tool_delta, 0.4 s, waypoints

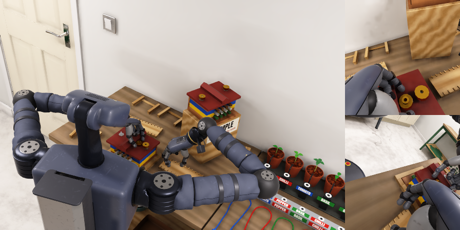R 85 1060 1066, 0 100 0, -100 0 8, 36, tips 15 21 124, 24 72 125, 6 72 125, -10 40 66, -22 39 60. L -70 1046 1174, 36 90 -25, -57 0 -82, 23, tips 15 -20 124, 15 -73 125, 6 -43 74, -10 -40 66, -21 -39 60. Base. Camera 1153, 4 61 79, 100 -7 0

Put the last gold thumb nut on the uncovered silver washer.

R500500500500500500501t500500500i500500500m500500501r500500500l500501500 L498500504500500500490t500496500i500503500m500499500r499500500l500500500 B500500500
